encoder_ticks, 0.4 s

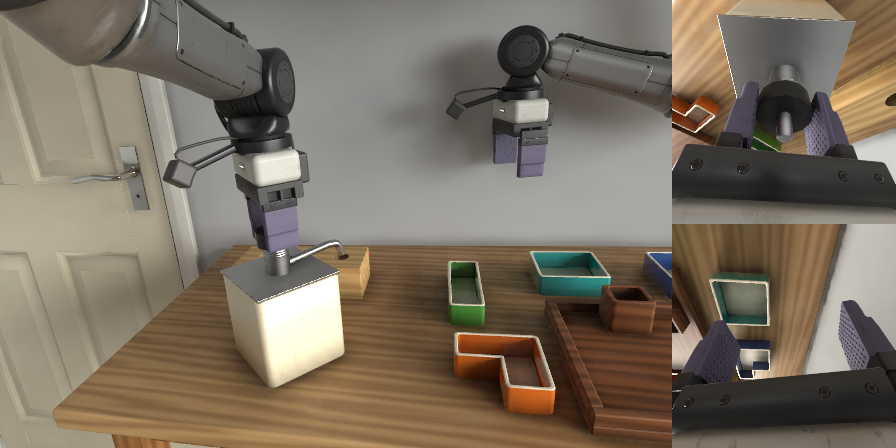R joints -2 13 -31 116 11 -108 -21, 321 -125 183, 0 0 -100, 83 -56 0, 94. L joints 25 58 -63 111 49 -73 132, 356 314 174, 0 0 -100, 99 -16 0, 45. Torso joints 727. Base. Camera -122 543 361, 78 -53 -33, -58 -81 -8
2029,2197,1697,3372,2171,822,1812,94,2332,2711,1330,3316,2608,1216,3553,45,727,0,0,2048

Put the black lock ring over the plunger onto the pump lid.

2029,2197,1697,3372,2171,822,1812,94,2328,2706,1328,3305,2603,1222,3550,33,727,0,0,2048
